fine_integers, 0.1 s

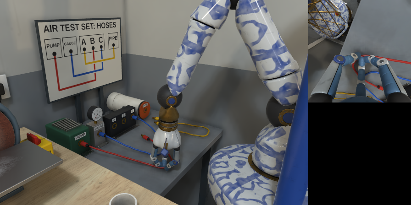R 304 223 17, 5 -1 -100, 93 37 5, 7, tips 0 -5 146, 0 18 144, -5 10 145. Base. Camera -265 607 506, 80 -48 -36, -51 -86 1
30373,22254,1706,17344,25619,350,672,0,-509,14570,-49,1795,14388,-469,997,14497,0,0,0

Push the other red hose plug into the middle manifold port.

28965,20786,1593,17563,25471,-125,2125,0,-2156,14627,1631,1283,14611,-1803,1186,14609,-44,-41,-6
